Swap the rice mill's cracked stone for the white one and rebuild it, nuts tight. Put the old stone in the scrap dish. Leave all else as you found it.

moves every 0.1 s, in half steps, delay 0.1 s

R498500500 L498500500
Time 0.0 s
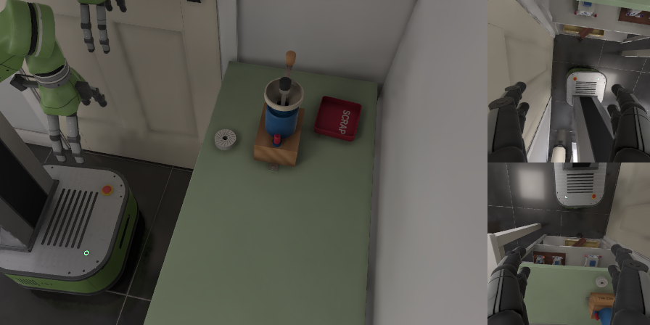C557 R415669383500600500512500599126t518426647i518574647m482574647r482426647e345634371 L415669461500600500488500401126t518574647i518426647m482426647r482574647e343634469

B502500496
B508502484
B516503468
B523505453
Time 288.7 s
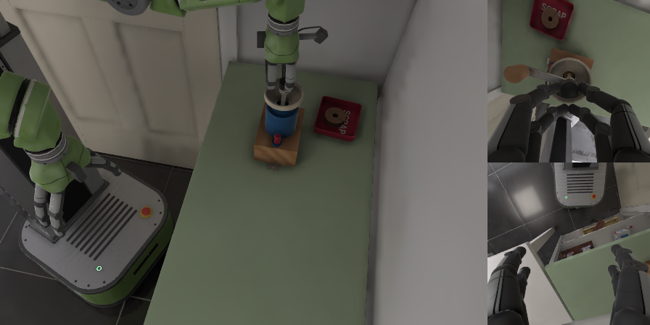C557 R423669345500600500554500584126t518426647i518574647m482574647r482426647e353635364 L516670416501600500503500400024t520521646i518481646m482493644r482507644e443622437

L496500500t500503500i500498499m500495500r500505500
Lt499508500i500493499m500485501r500515501
Li500491500m500484502r500516502
Lt499504501i500495501m500487502r500513502
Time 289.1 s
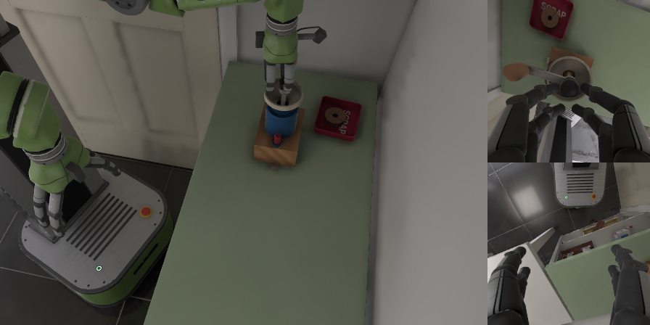C557 R423669345500600500554500584126t518426647i518574647m482574647r482426647e353635364 L516670416500600500503500400034t520527646i518476645m482484645r482516645e443622437

Lt499499501i500499501m500493501r500507501
L496492500t499497500
L498480500
L498466500t500504500i500495500m500494500r500506500
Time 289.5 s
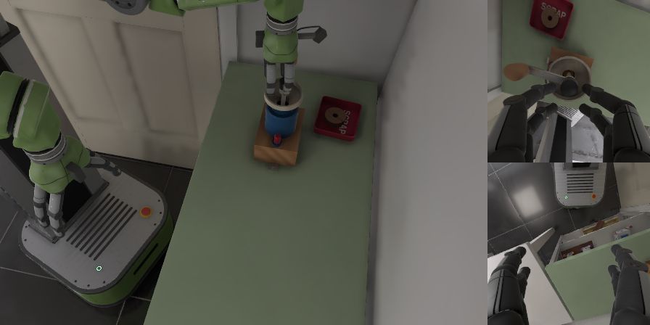C557 R422669345500600500554500584126t518426647i518574647m482574647r482426647e353635364 L516669416500600500503500400038t518527646i518473646m482474646r482526646e443622437

L498450500t500511500i500489500m500489500r500511500
L494444494500496500500t500515500i500485500m500484500r500516500
L487446479500490500500t500517500i500483500m500482500r500518500
L478458457500480500500t500516500i500483500m500483500r500518500
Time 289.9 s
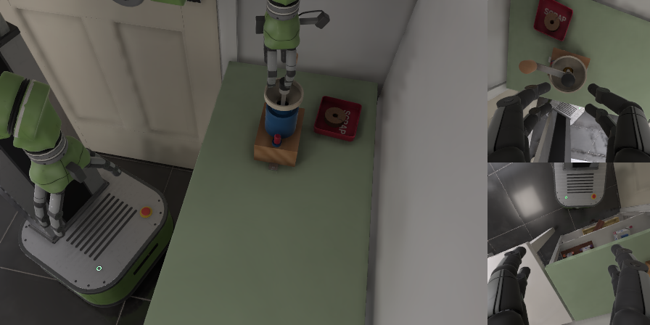C557 R423669345500600500554500584126t518426647i518574647m482574647r482426647e353635364 L516659415501600500505500400062t518539646i518462647m482462647r482538647e444617436

L467478432500468502500t500511500m500488500r500512500
L460492416500460502500e489498469
L458498410500458500500e488502465
L456498410500458500500e488498465
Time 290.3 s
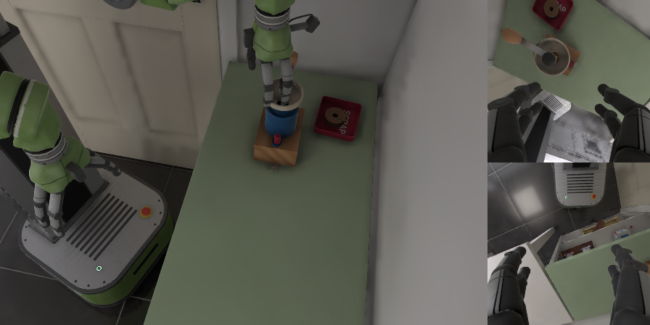C557 R423669345500600500554500584126t518426647i518574647m482574647r482426647e353635364 L509655400500600500529500404089t518553647i518448647m482447647r482553647e442614431

L458498412498458500500e490500465
L463498422498462500500e493500468
L472500445500474500500e497498476
L483498469500484500500e499494486
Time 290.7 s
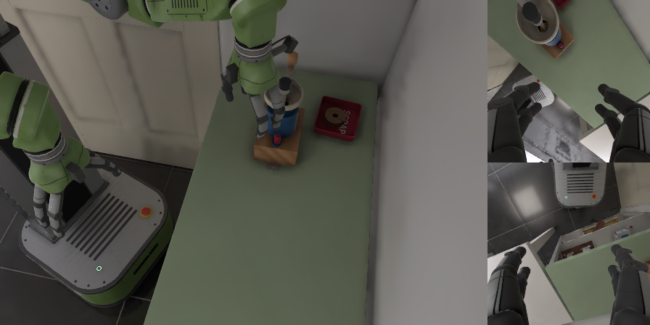C557 R422669344500600500554500584126t518426647i518574647m482574647r482426647e353635364 L501655382500600500555500417089t518553647i518448647m482447647r482553647e440614424

L493500488
hold
hold
hold
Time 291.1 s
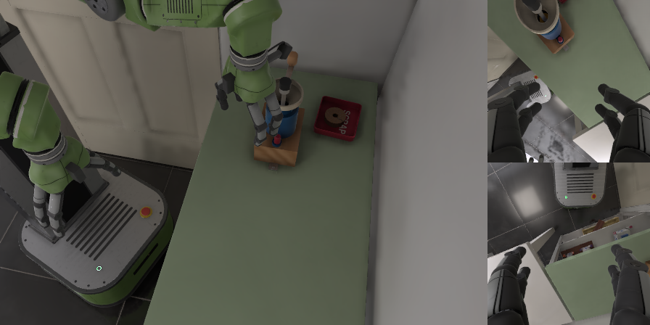C557 R422669344500600500554500584126t518426647i518574647m482574647r482426647e353635364 L500655379500600501559500420089t518553647i518448647m482447647r482553647e439614422

L498498502
hold
hold
hold
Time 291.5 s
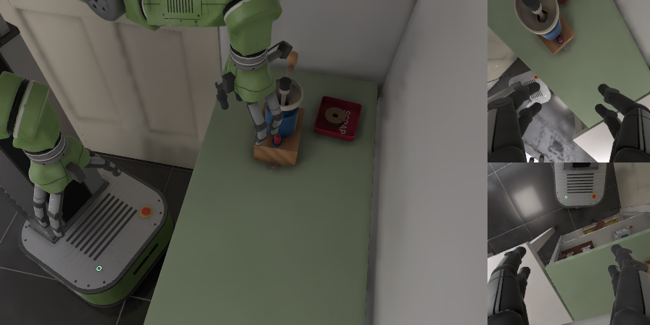C557 R422669344500600500554500584126t518426647i518574647m482574647r482426647e353635364 L500655379500600500559500419089t518553647i518448647m482447647r482553647e439614422

hold
hold
hold
hold
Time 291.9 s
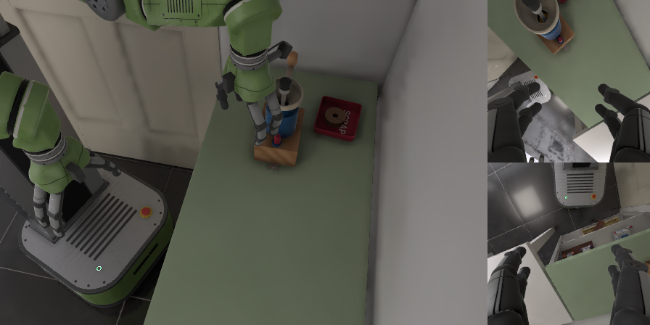C557 R422669344500600500554500584126t518426647i518574647m482574647r482426647e353635364 L500655379500600500559500419089t518553647i518448647m482447647r482553647e439614422

done
